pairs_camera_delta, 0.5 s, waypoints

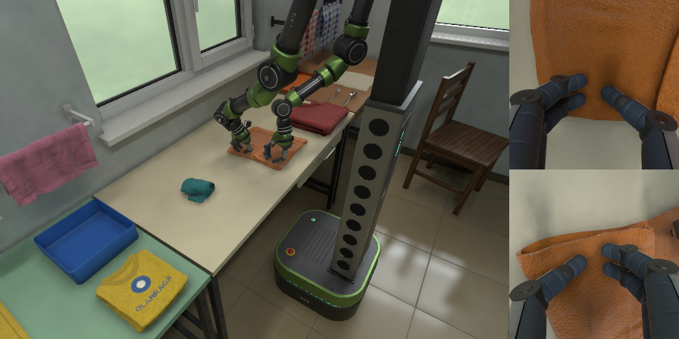R 76 -50 1356, -37 68 63, -73 -63 24, 15, tips 0 -16 145, 12 16 147, -12 16 146. L -57 -93 1424, 1 46 89, 85 47 -26, 15, tips 0 16 145, 12 -16 147, -12 -16 147. Base. Camera 979, -3 -78 -62

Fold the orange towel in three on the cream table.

R: position x=+16 y=+7 z=-10 grip=+4 thumb thumb_x=+0 thumb_y=-3 thumb_z=+1 index index_x=+0 index_y=+0 index_z=+0 middle middle_x=+0 middle_y=+0 middle_z=+0 | L: position x=+1 y=+1 z=+0 rotation rx=-0.1 ry=+0.0 rz=+0.0 grip=+6 thumb thumb_x=+0 thumb_y=+6 thumb_z=+2 index index_x=+0 index_y=+0 index_z=+0 middle middle_x=+0 middle_y=+1 middle_z=-1 | base forward=+0 left=+0 turn_left=+0.0
